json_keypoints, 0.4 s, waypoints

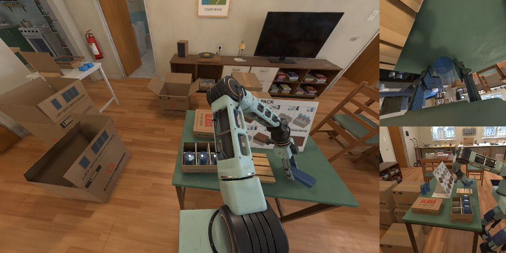R 280 -408 32, -45 -45 -77, 71 -70 0, 62. Base. Camera 1 133 667, 70 -2 -72, -3 -100 0
{"arm": {"points": [333.1, -354.7, 125.1, 250.4, -379.4, 32.1, 308.9, -437.5, 32.1]}, "base": [0.0, 0.0, 0.000]}

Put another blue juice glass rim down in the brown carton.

{"arm": {"points": [358.6, -329.0, 95.4, 258.2, -371.2, 30.2, 316.6, -429.5, 30.2]}}
